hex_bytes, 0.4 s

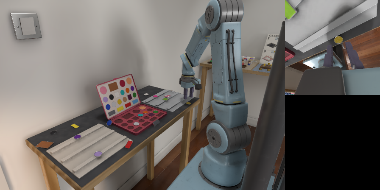R 226 395 929, 0 100 0, 84 0 55, 31. Camera 441, 0 38 92, 100 1 0

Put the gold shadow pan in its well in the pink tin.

7B282883C7FD8004A3911
